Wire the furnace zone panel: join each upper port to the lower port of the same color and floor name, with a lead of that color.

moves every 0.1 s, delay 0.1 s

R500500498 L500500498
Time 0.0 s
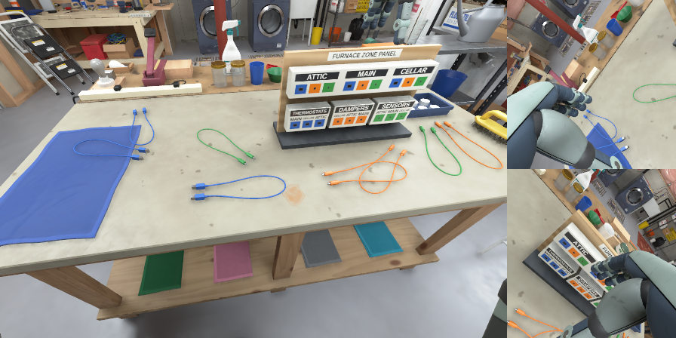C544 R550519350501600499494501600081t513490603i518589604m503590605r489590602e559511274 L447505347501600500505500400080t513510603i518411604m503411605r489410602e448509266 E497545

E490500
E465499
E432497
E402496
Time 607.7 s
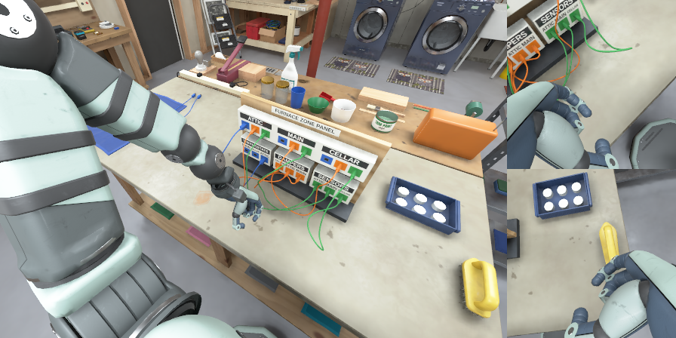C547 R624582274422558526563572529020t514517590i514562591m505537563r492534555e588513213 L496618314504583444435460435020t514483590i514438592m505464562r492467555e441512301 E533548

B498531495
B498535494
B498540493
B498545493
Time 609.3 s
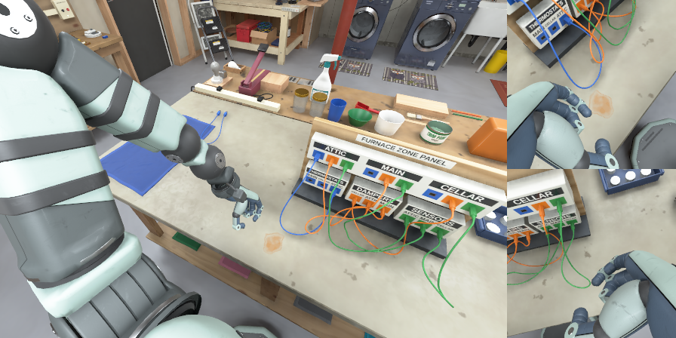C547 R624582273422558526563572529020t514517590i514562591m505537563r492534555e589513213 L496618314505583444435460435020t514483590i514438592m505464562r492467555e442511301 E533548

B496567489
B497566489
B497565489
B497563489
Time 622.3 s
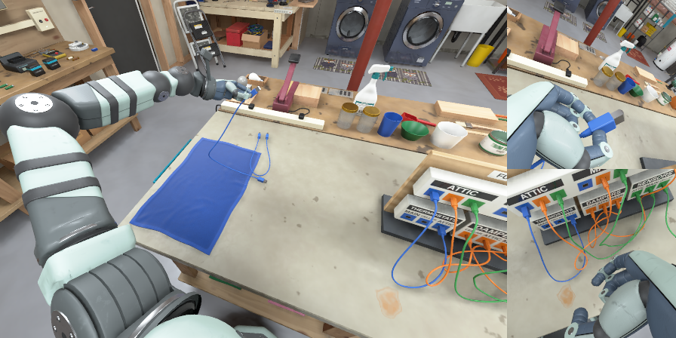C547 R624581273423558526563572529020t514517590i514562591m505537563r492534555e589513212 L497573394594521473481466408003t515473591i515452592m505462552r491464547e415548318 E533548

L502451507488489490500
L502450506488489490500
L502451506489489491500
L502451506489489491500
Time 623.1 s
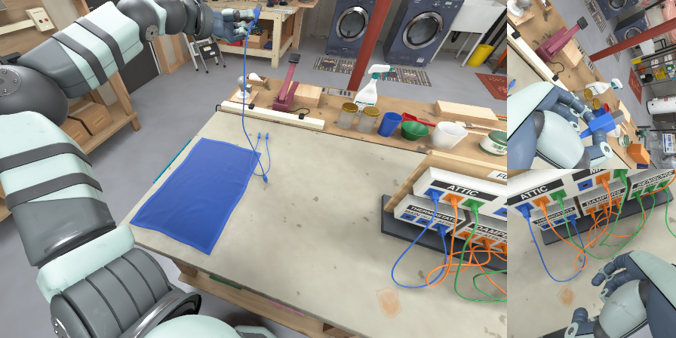C547 R624581273423558526563572529020t514517590i514562591m505537563r492534555e589513212 L499529402599486504495438422003t515473591i515452592m505462552r491464547e420536315 E533548

L505473494494495495500
L505483489496498497500
L506491485498500498500
L507497481499502499500
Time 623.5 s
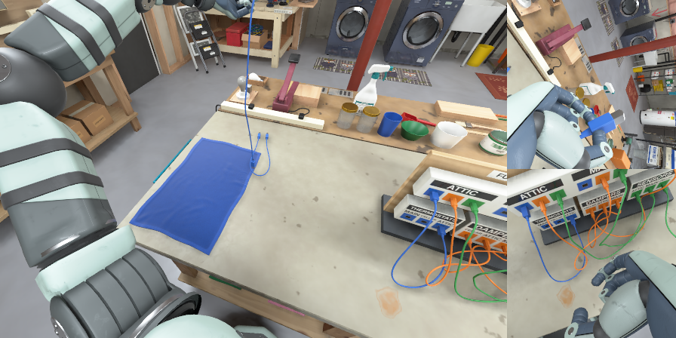C547 R624581273423558526563572529020t514517590i514562591m505537563r492534555e589513212 L501516401597479514495430428003t515473591i515452592m505462552r491464547e423531313 E533548

L507499478500503500500
L509500475501504500500
L511500471500505500500
L513499469500505501500e493505499
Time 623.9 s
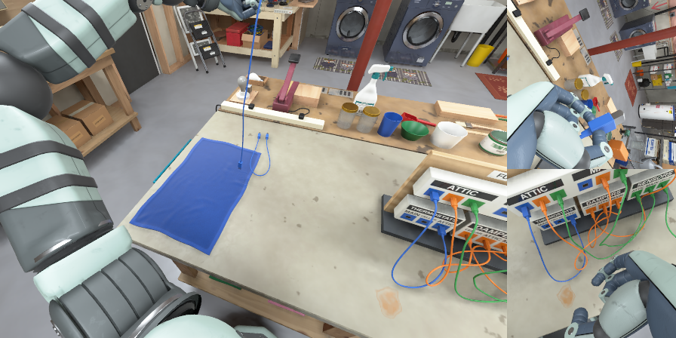C547 R624581273423558526563572529020t514517590i514562591m505537563r492534555e589513212 L505516392597478510492430429003t515473591i515452592m505462552r491464547e420531311 E533548

L514499467500505501500e493509502
L513500468500505500500e494510504
L512500469500505500500e496510504
L512499469500505500500e498509505
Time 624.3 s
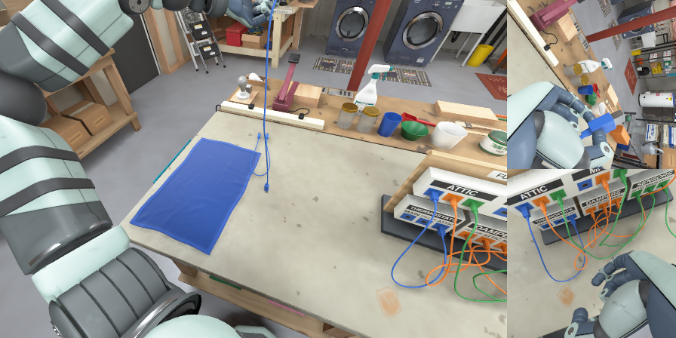C547 R624582273423558526563572529020t514517590i514562591m505537563r492534555e589513212 L511516378598479503487430430003t515473591i515452592m505462552r491464547e416534311 E533548

L512499470500504500500e499507505
L511499472500504500500e500505504
L509500477500504500500e501504504
L508500480500503500500e502503504
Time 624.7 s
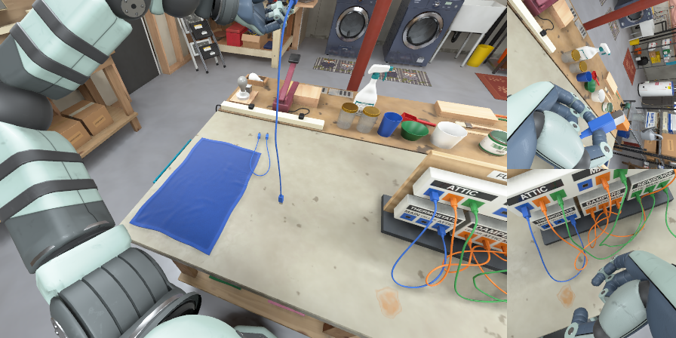C547 R624581273423558526563572529020t514517590i514562591m505537563r492534555e589513212 L517516366598479497482430431003t515473591i515452592m505462552r491464547e415538312 E533548

L506499483500503500500e502502503
L504500487
L503499490500501500500
L502498491500501500500
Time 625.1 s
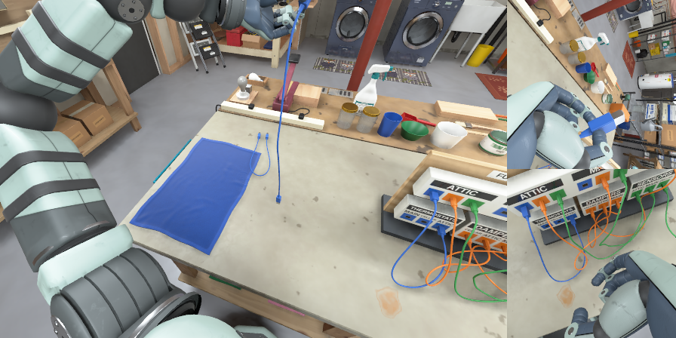C547 R624582273423558526563572529020t514517590i514562591m505537563r492534555e589513212 L520516359597479493480430432003t515473591i515452592m505462552r491464547e415539313 E533548

hold
hold
hold
hold
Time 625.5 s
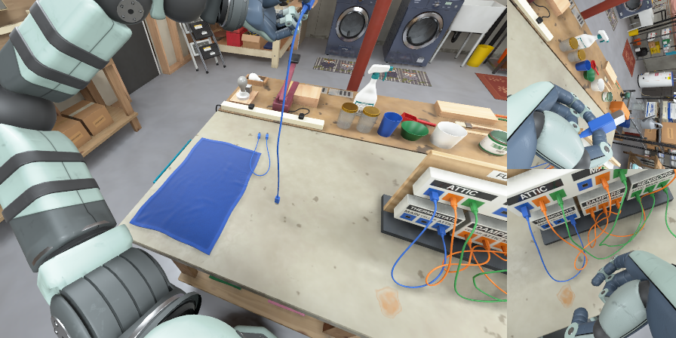C547 R624582273423558526563572529020t514517590i514562591m505537563r492534555e589513213 L521516357597479492479430432003t515473591i515452592m505462552r491464547e415539313 E533548

hold
hold
L499500498
hold
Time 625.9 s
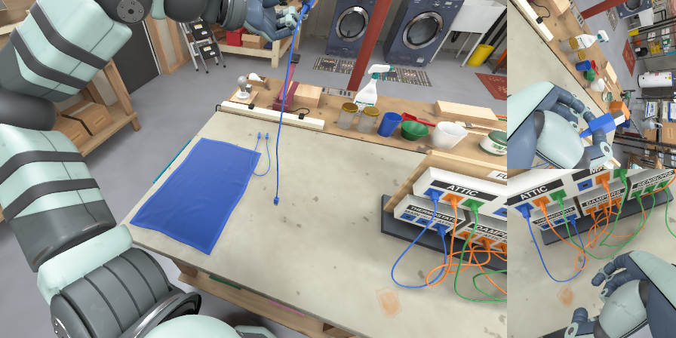C547 R624582273423558526563572529020t514517590i514562591m505537563r492534555e589513212 L521516357597479492479430432003t515473591i515452592m505462552r491464547e415538313 E533548

hold
hold
hold
hold
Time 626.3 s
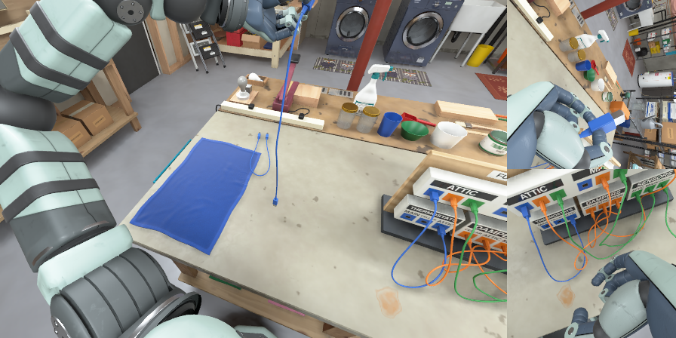C547 R624582273423558526563572529020t514517590i514562591m505537563r492534555e589513212 L521516357597479492479430432003t515473591i515452592m505462552r491464547e415539313 E533548

hold
hold
hold
hold
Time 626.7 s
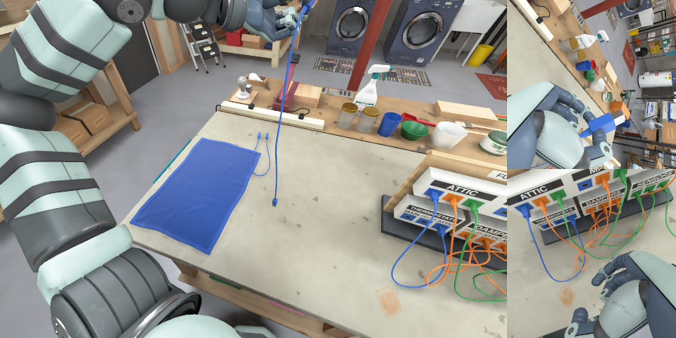C547 R624582273423558526563572529020t514517590i514562591m505537563r492534555e589513212 L521516357597479492479430432003t515473591i515452592m505462552r491464547e415539313 E533548

hold
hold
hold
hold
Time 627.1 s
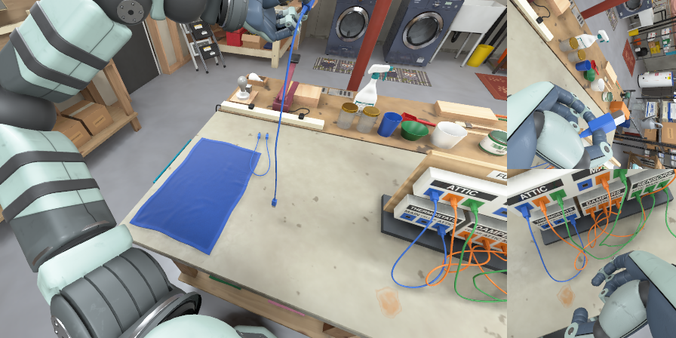C547 R624582273423558526563572529020t514517590i514562591m505537563r492534555e589513212 L521516357597479492479430432003t515473591i515452592m505462552r491464547e415539313 E533548

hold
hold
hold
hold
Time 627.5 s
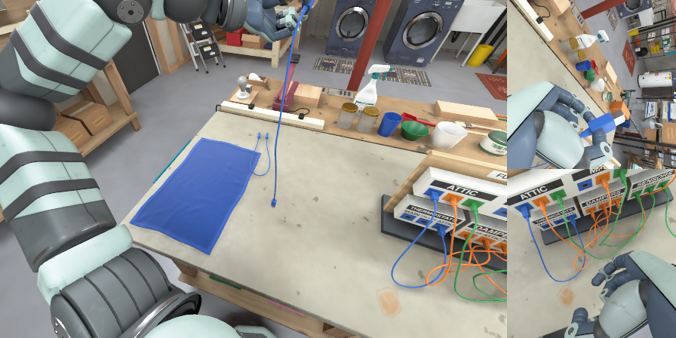C547 R624582273423558526563572529020t514517590i514562591m505537563r492534555e589513212 L521516357597479492479430432003t515473591i515452592m505462552r491464547e415539313 E533548

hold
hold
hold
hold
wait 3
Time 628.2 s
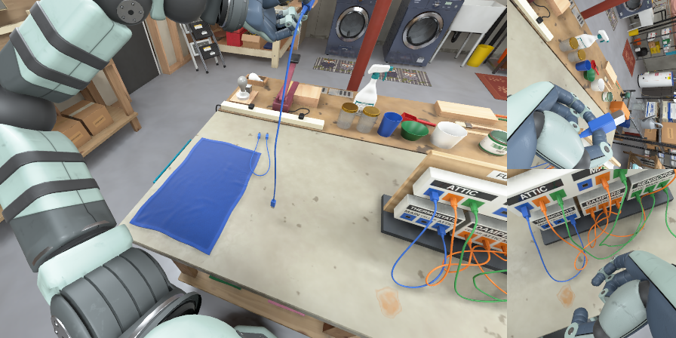C547 R624582273423558526563572529020t514517590i514562591m505537563r492534555e589513212 L521516357597479492479430432003t515473591i515452592m505462552r491464547e415539313 E533548

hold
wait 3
B500499501
B501493503
B502483507
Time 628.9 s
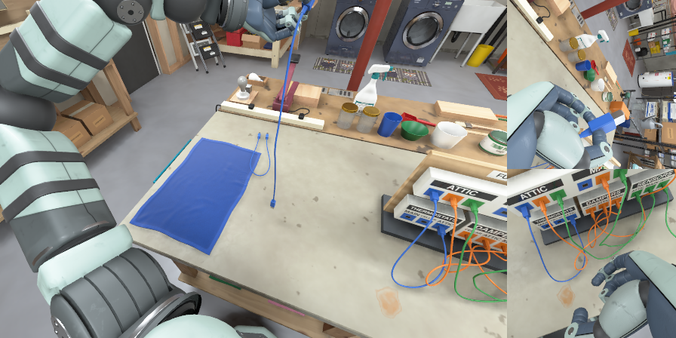C547 R624581273423558526563572529020t514517590i514562591m505537563r492534555e589513212 L521516357597479492479430432003t515473591i515452592m505462552r491464547e415539313 E533548

B504472511
B505463515
Lt501483490i504517488 B506454519
B507448522
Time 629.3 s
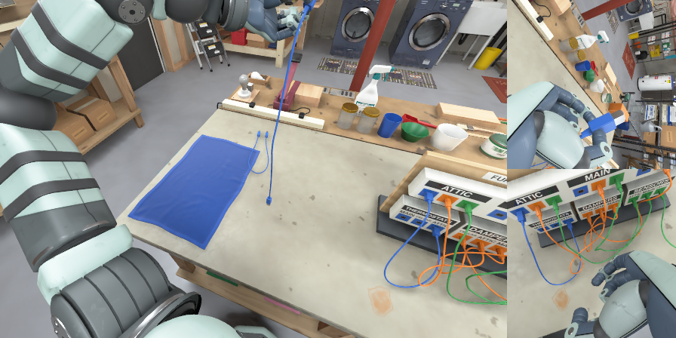C547 R625581273423558526564572529020t514517590i514562591m505537563r492534555e591514212 L522516356597479492479430432003t515473591i515452592m505462552r491464547e417538312 E533548

B508444523
B508441524
B508441525
B508442525
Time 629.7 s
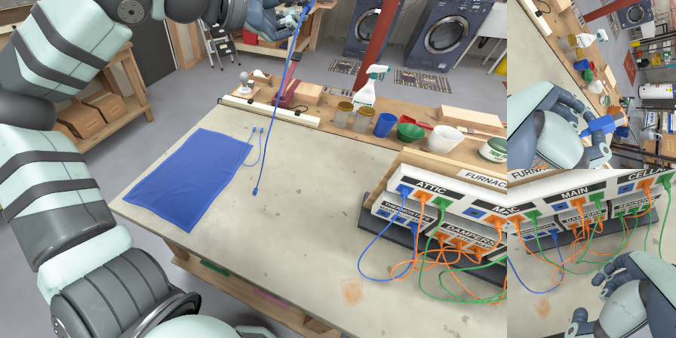C547 R624582273423558526563572529020t514517590i514562591m505537563r492534555e589513213 L521516357597479492479430432003t514473591i515452592m505462552r491464547e415539313 E533548

B508445523
B507450521
B506457518
B505465515
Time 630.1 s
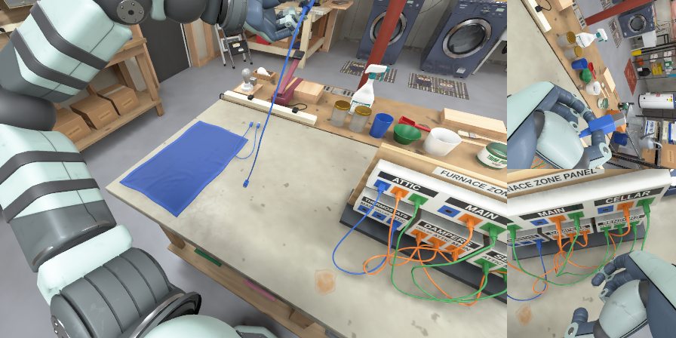C547 R624582274422558526563572529020t514517590i514562591m505537563r492534555e588513213 L521516357597479492479430432003t514473591i515452592m505462552r491464547e414539314 E533548

B503474511
B502484507
hold
hold
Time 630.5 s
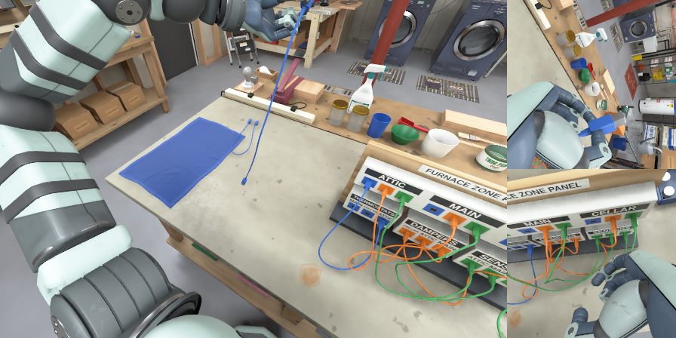C547 R624582274422558526563572529020t514517590i514562591m505537563r492534555e588513213 L520516357597479492479430432003t514473591i515452592m505462552r491464547e413539314 E533548

hold
hold
hold
hold
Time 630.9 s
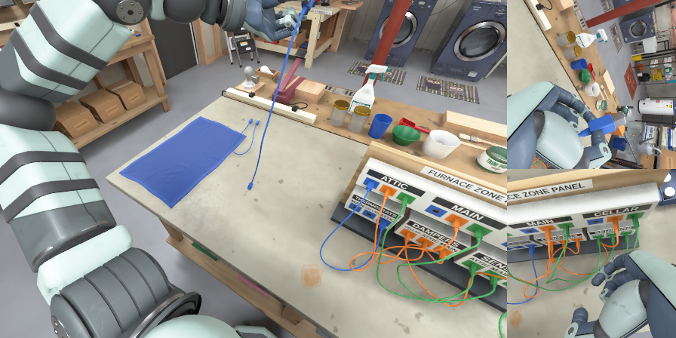C547 R625581273423558525563572529020t514517590i514562591m505537563r492534555e590513212 L521516357597479492479430432003t514473591i515452592m505462552r491464547e416539313 E533548

hold
hold
hold
hold
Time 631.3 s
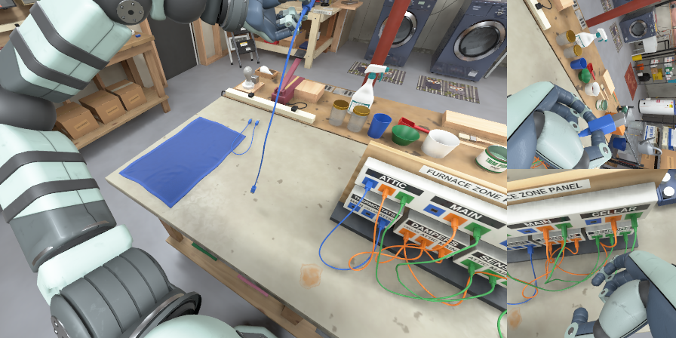C547 R624582273422558526563572529020t514517590i514562591m505537563r492534555e589513213 L521516357597479492479430432003t514473591i515452592m505462552r491464547e415539313 E533548

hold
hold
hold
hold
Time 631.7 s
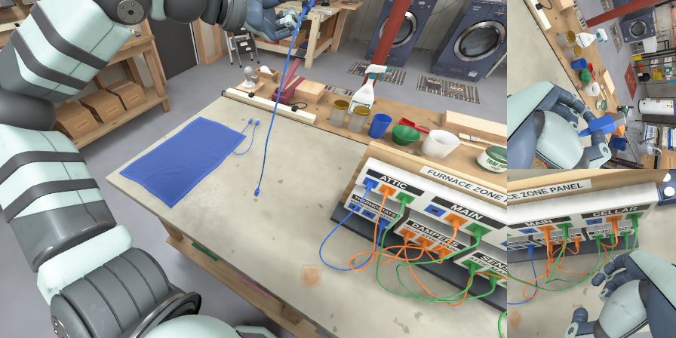C547 R624581273423558526563572529020t514517590i514562591m505537563r492534555e589513212 L521516357597479492479430432003t513473591i515452592m505462552r491464547e415539313 E533548

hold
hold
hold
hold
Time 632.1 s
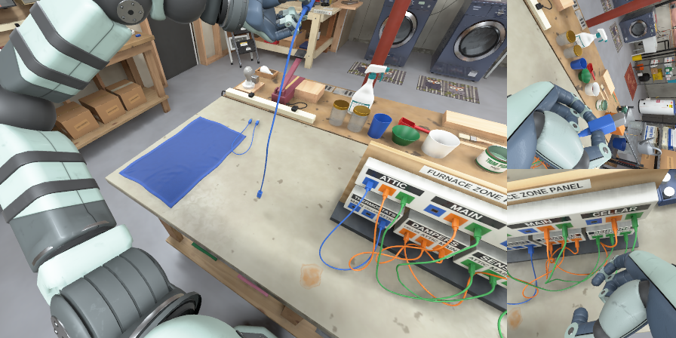C547 R624582273423558526563572529020t514517590i514562591m505537563r492534555e589513212 L521516357597479492479430432003t513473591i515452592m505462552r491464547e415539313 E533548

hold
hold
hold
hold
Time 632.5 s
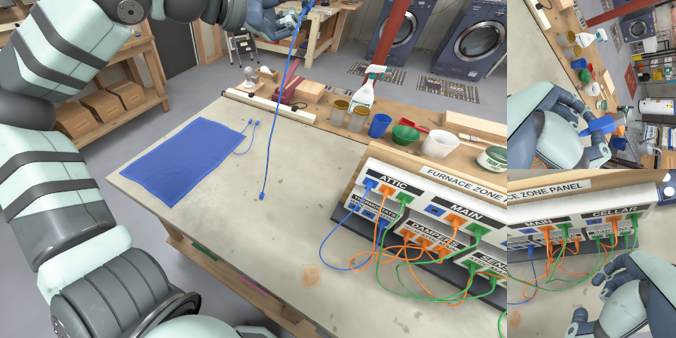C547 R624582273423558526563572529020t514517590i514562591m505537563r492534555e589513212 L521516357597479492479430432003t513473591i515452592m505462552r491464547e415539313 E533548

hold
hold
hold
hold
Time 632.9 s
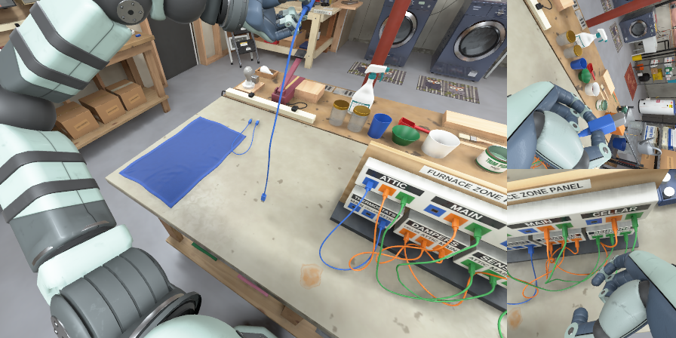C547 R624582273423558526563572529020t514517590i514562591m505537563r492534555e589513212 L521516357597479492479430432003t513473591i515452592m505462552r491464547e415539313 E533548

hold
Lt504483491
hold
hold
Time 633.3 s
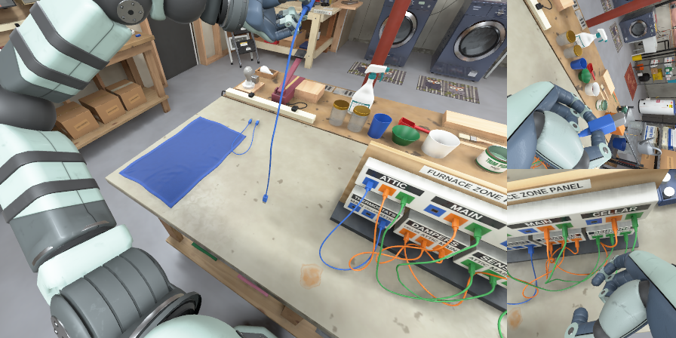C547 R624582273423558526563572529020t514517590i514562591m505537563r492534555e589513212 L521516357597479492479430432003t514473591i515452592m505462552r491464547e415539313 E533548

hold
hold
hold
hold
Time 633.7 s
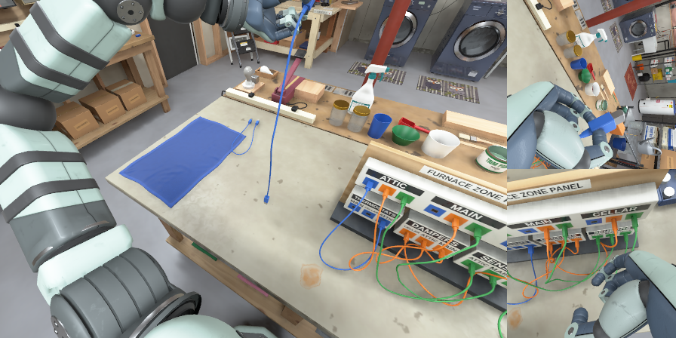C547 R624582273423558526563572529020t514517590i514562591m505537563r492534555e589513212 L521516357597479492479430432003t515473591i515452592m505462552r491464547e415539313 E533548

hold
hold
hold
hold
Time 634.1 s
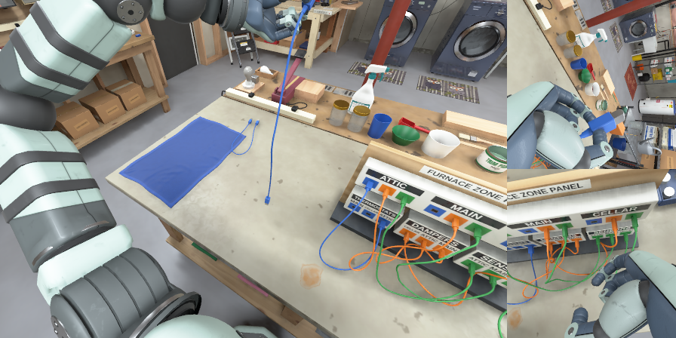C547 R624582273423558526563572529020t514517590i514562591m505537563r492534555e589513212 L521516357597479492479430432003t515473591i515452592m505462552r491464547e415539313 E533548

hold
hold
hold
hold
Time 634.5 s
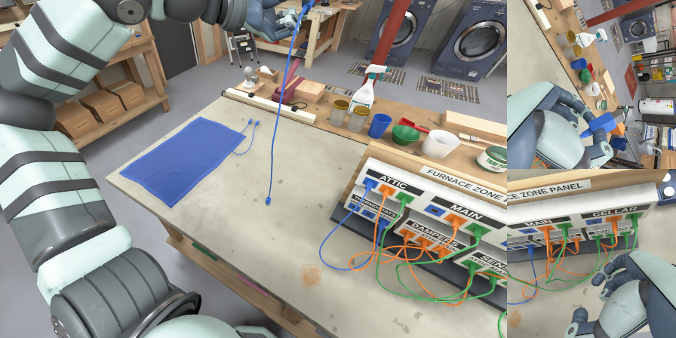C547 R624582273423558526563572529020t514517590i514562591m505537563r492534555e589513212 L521516357597479492479430432003t516473591i515452592m505462552r491464547e415539313 E533548

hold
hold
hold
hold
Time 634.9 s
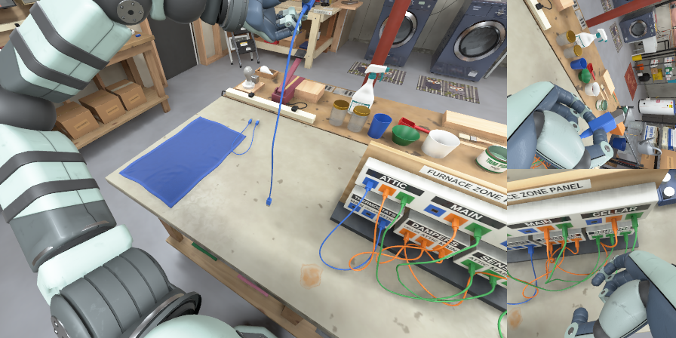C547 R624582273423558526563572529020t514517590i514562591m505537563r492534555e589513212 L521516357597479492479430432003t516473591i515452592m505462552r491464547e415539313 E533548

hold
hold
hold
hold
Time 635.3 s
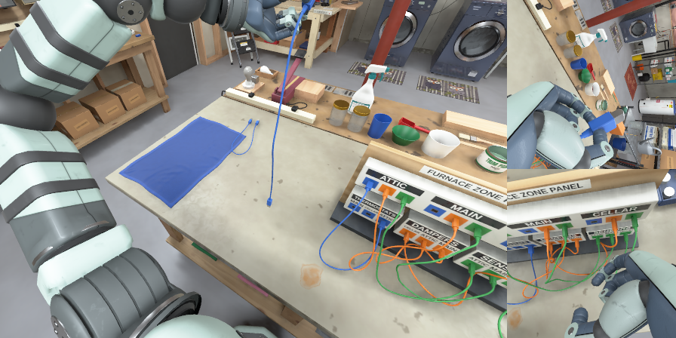C547 R624582273423558526563572529020t514517590i514562591m505537563r492534555e589513212 L521516357597479492479430432003t516473591i515452592m505462552r491464547e415539313 E533548

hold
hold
Lt500483491
hold
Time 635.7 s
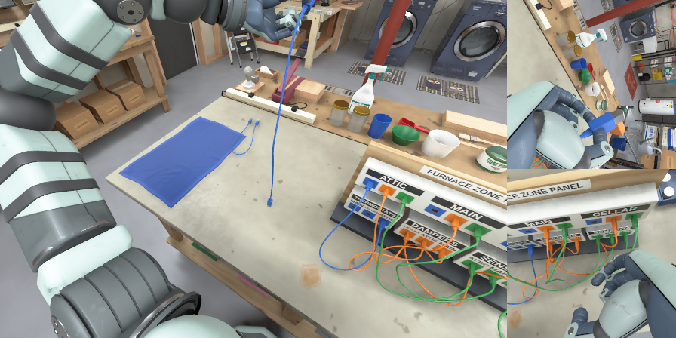C547 R624582273423558526563572529020t514517590i514562591m505537563r492534555e589513212 L521516357597479492479430432003t516473591i515452592m505462552r491464547e415539313 E533548

hold
L499499500
L498499503
L497500507501500500500
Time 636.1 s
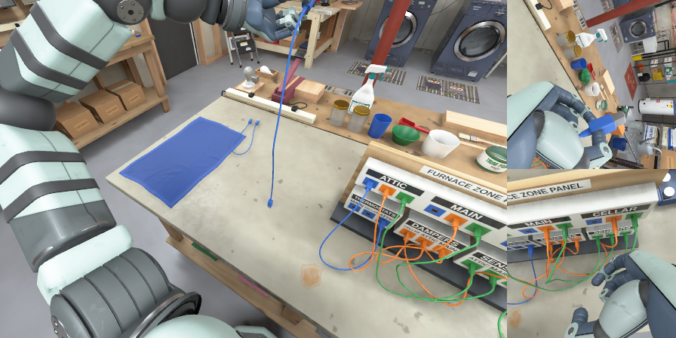C547 R624582273423558526563572529020t514517590i514562591m505537563r492534555e589513212 L521516357597479492479430432003t514473591i515452592m505462552r491464547e415539313 E533548

L496500510
L496499511501500500500
L496499511502500500500
L496500511
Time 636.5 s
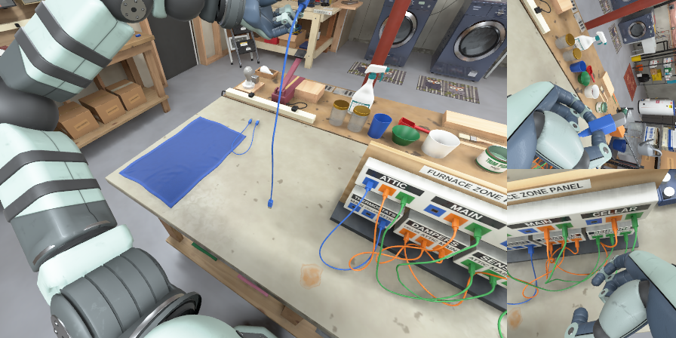C547 R624582273423558526563572529020t514517590i514562591m505537563r492534555e589513212 L519516361597479492479431431003t514473591i515452592m505462552r491464547e416539314 E533548

L495499511501500500500
L495499511501500500500
L496499511502500499500
L496499511
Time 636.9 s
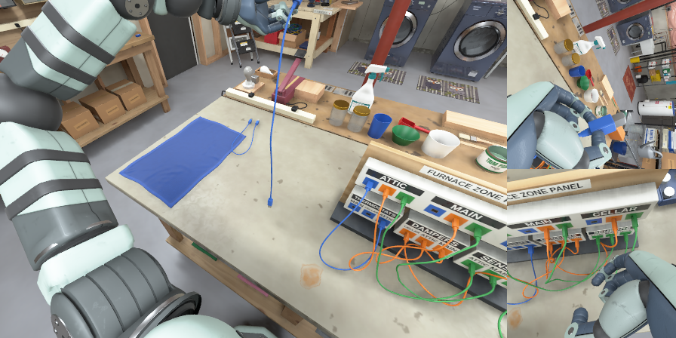C547 R624582273423558526563572529020t514517590i514562591m505537563r492534555e589513212 L518516367597479491479432430003t514473591i515452592m505462552r491464547e416539315 E533548

L496499511501500500500
L496501510
L496505510501500500500
L496510509
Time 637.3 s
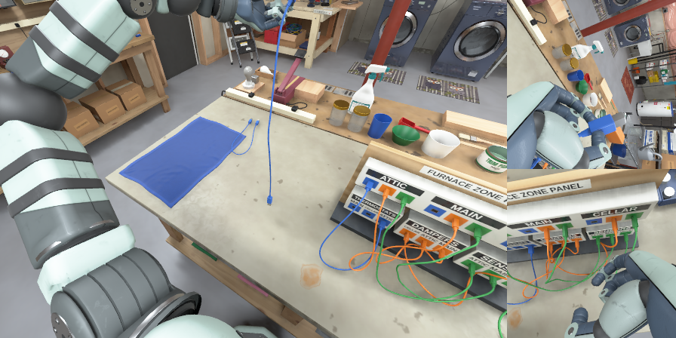C547 R624582273423558526563572529020t514517590i514562591m505537563r492534555e589513212 L516516372597479491479433428003t514473591i515452592m505462552r491464547e417539315 E533548

L497514506501500500500
L498518503
L498519500
L499517498
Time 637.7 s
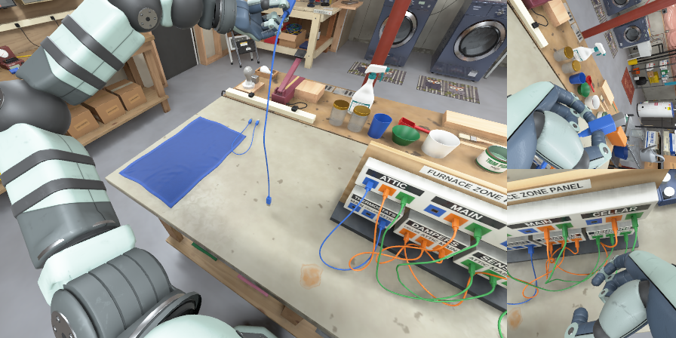C547 R624582273423558526563572529020t514517590i514562591m505537563r492534555e589513212 L515523376597479490479434428003t513473591i515452592m505462552r491464547e416543316 E533548

L500515498
L500513498
L499513498
L499513498
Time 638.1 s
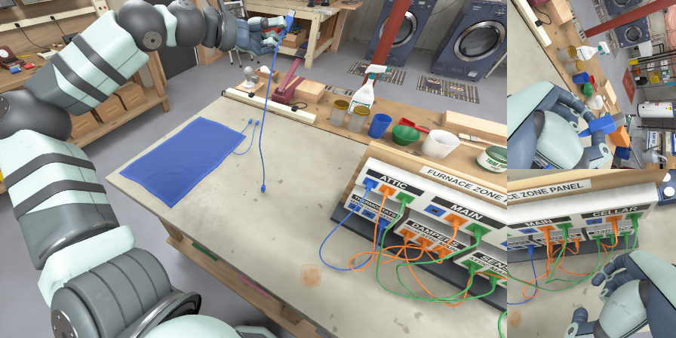C547 R624581273423558526563572529020t514517590i514562591m505537563r492534555e589513212 L515530376597479491479434427003t513473591i515452592m505462552r491464547e414547317 E533548

L499512499
L500510499t504483491i504517487
L500506498
L500501498
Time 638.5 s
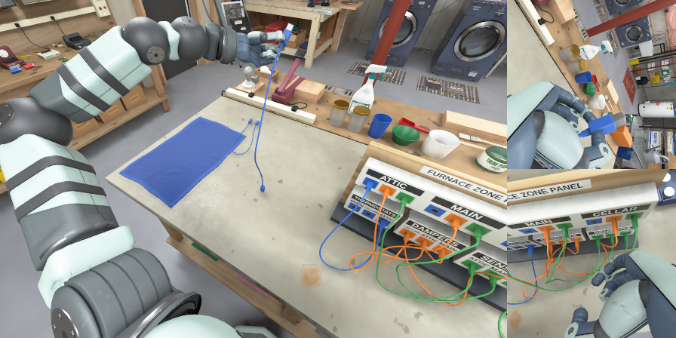C547 R624581273423558526563572529020t514517590i514562591m505537563r492534555e589513212 L515535376597479491479434427003t514473591i515452592m505462552r491464547e412549317 E533548

L499495498
L499491499
L500488499
L500486498
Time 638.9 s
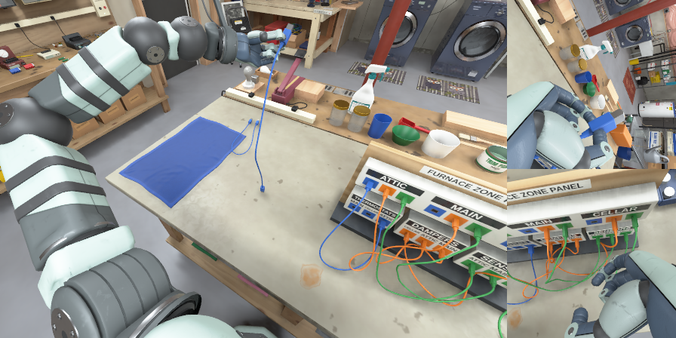C547 R624582273423558526563572529020t514517590i514562591m505537563r492534555e589513212 L515534376597479491479434427003t516473591i515452592m505462552r491464547e412549317 E533548

L500486498
L499487499
L499487499
L500487498
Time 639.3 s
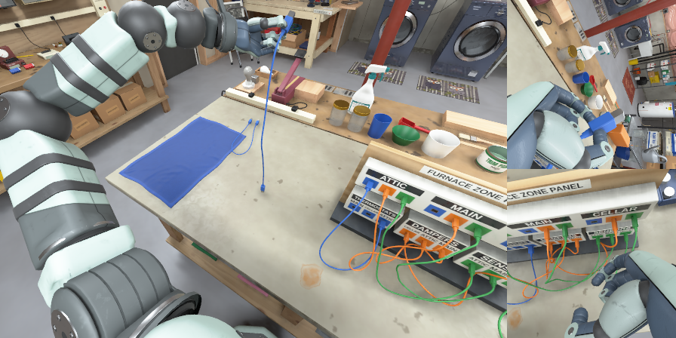C547 R624582273423558526563572529020t514517590i514562591m505537563r492534555e589513212 L515529376597479491479434428003t516473591i515452592m505462552r491464547e414546317 E533548

L500487498
L501490498
L502494497
L503502495
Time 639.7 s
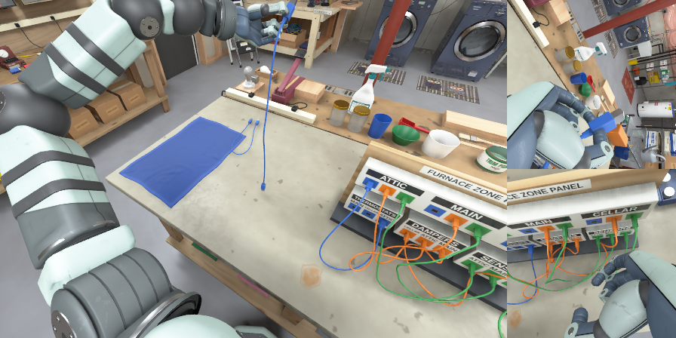C547 R624581273423558526563572529020t514517590i514562591m505537563r492534555e589513212 L515524376597479490479434427003t516473591i515452592m505462552r491464547e416543316 E533548

L505510494
L509518492
L513523489
L518525485
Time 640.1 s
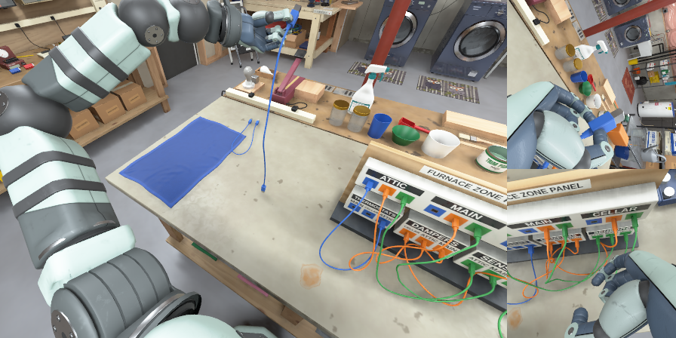C547 R624581273423558526563572529020t514517590i514562591m505537563r492534555e589513212 L518528374597479491479434427003t516473591i515452592m505462552r491464547e415545317 E533548

L522525482
L526523479
L530522477
L532520476
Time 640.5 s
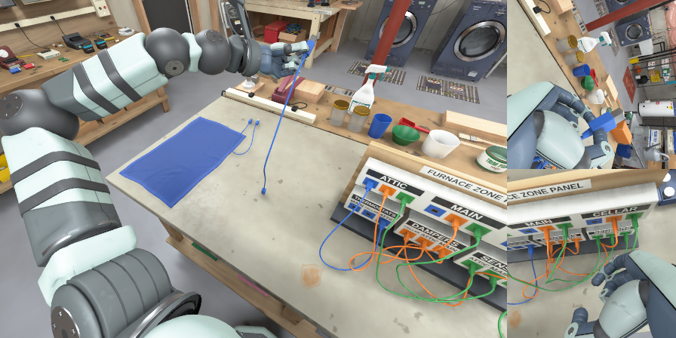C547 R624581273423558526563572529020t514517590i514562591m505537563r492534555e589513212 L528539367597479491479434427003t516473591i515453592m505462552r491464547e416546319 E533548

L532518476
L533515475t500482491
L533512474e527492510
L532511474
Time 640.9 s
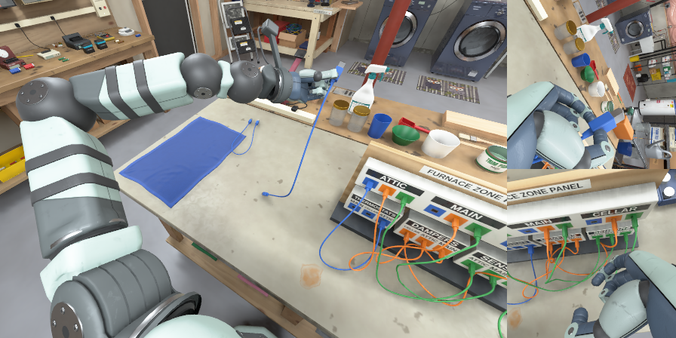C547 R624582273423558526563572529020t514517590i514562591m505537563r492534555e589513212 L543547357597480491479434428003t516473591i515453592m505462552r491464547e425543322 E533548

L530513476499500500500
L524519480497500501500
L516527484494500503500
L506536489491500505500
